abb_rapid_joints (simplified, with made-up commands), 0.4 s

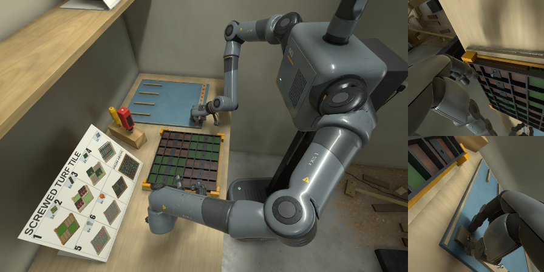R joints 47 61 -106 114 -3 -80 113, 449 -240 895, 8 -32 -94, 97 -19 15, 7, tips 17 30 123, 25 63 125, 6 44 74, -13 41 66. L joints 52 62 -71 77 136 -84 130, 486 195 997, -3 -97 -24, 76 -18 63, 94, tips 17 8 123, 29 -101 125, 6 -103 125, -13 -40 67. Torso joints 828. Base. Camera 448 561 1726, -3 -63 -77, -100 5 0
T_ROB_R: MoveAbsJ [47.0,60.8,-106.3,114.3,-3.3,-79.7,112.7], v10, fine, tool0;
T_ROB_R: g_MoveTo 7.3;
T_ROB_R: Set_thumb [16.8,29.5,123.3];
T_ROB_R: Set_index [24.9,62.9,124.9];
T_ROB_R: Set_middle [5.6,43.9,74.1];
T_ROB_R: Set_ring [-13.1,40.5,66.0];
T_ROB_L: MoveAbsJ [51.8,61.5,-71.3,77.3,136.5,-84.4,130.2], v10, fine, tool0;
T_ROB_L: g_MoveTo 93.6;
T_ROB_L: Set_thumb [17.3,8.2,122.8];
T_ROB_L: Set_index [28.6,-101.4,124.6];
T_ROB_L: Set_middle [5.6,-102.5,124.6];
T_ROB_L: Set_ring [-13.1,-40.3,66.8];
Set_torso [827.5];
Set_base [0.0,0.0,0.0];

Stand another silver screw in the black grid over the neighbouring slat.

T_ROB_R: MoveAbsJ [47.4,62.0,-105.7,116.3,-2.8,-80.4,111.8], v20, fine, tool0;
T_ROB_R: g_MoveTo 7.1;
T_ROB_R: Set_thumb [17.0,29.8,123.4];
T_ROB_R: Set_index [25.2,63.0,124.9];
T_ROB_R: Set_middle [5.6,43.9,74.6];
T_ROB_R: Set_ring [-13.2,40.5,66.5];
T_ROB_L: g_MoveTo 93.9;
T_ROB_L: Set_thumb [17.2,8.1,122.8];
T_ROB_L: Set_index [28.7,-101.4,124.5];
T_ROB_L: Set_middle [5.6,-103.0,124.6];
T_ROB_L: Set_ring [-13.2,-40.5,66.9];
